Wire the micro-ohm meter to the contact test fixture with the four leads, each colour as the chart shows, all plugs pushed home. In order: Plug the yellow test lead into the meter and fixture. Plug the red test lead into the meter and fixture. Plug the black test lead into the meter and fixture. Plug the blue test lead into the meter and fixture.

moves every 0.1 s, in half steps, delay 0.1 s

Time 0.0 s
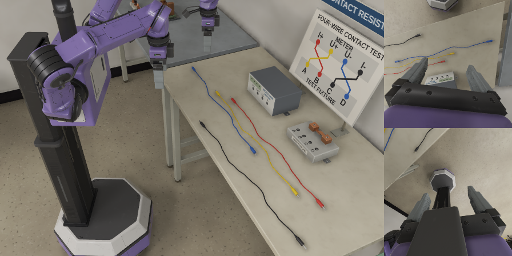C542 R473673506500600500498500400094e409627452 L514691593500600500503500600094e434626614

hold
B500500497
B500500490
B500500479
B500500468
R498500496 L500500496 B500500458
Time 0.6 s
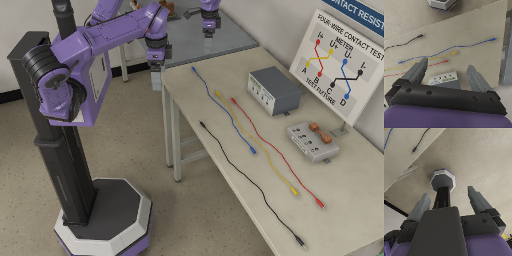C542 R471673502500600500493500400094e406627452 L516691588500600500507500600094e435626612

B500500450
R498500496 B500500442
L499498498 B500500435
L499498498 B500500429
B500500425
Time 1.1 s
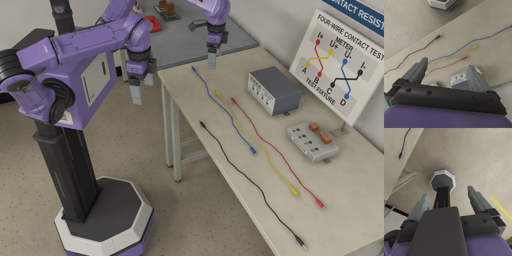C542 R459673483500600500473500404094e386627448 L521691558500600500527500596094e446626600

B500500421
L499500498 B500500419
B500500419
B500500420
B500500422
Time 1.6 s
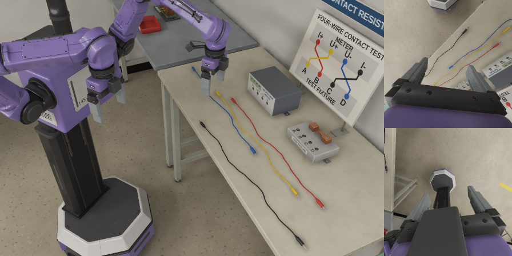C542 R435673462500600500446500416094e356627450 L516691515500600500554500584094e457626577

B500500425
B500500430
B500500437
B500500445
L502500504 B500500453
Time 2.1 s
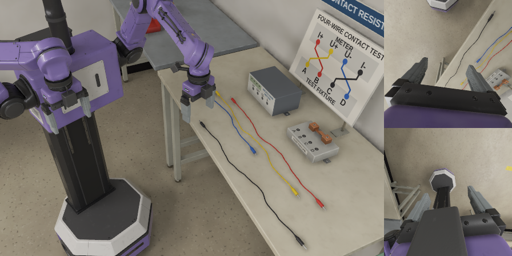C542 R410673450500600500426500433094e329627459 L502691480500600500574500567094e462626555

B500500461
B500500471
B500500482
R503500501 L502500504 B500500492
R503500503 B505500498
